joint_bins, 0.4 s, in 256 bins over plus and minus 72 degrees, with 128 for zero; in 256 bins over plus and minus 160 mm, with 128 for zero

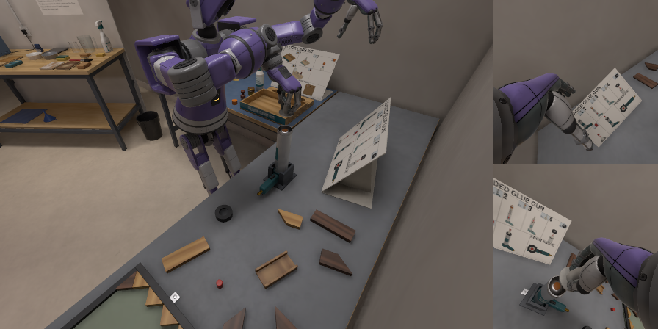R joints 113 23 -82 122 -114 100 -85, 406 15 1166, -1 0 -100, 100 0 -1, 18, tips 16 29 124, 24 62 125, 6 63 125, -10 43 56. L joints 106 58 -42 99 74 -109 30, 464 321 1334, 0 0 -100, -100 0 0, 96, tips 15 12 123, 21 -106 124, 4 -106 125, -13 -107 122. Torso joints 509. Base. Camera 789 -593 1546, -52 53 -67, 74 68 -3

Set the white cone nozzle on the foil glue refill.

123 128 122 130 120 125 131 8 128 128 128 128 128 128 128 128 128 128 128 128 128 128 128 128 128 128 128 255 128 128 128 128 128 128 128 128 128 128 128 128 128 128 128 128
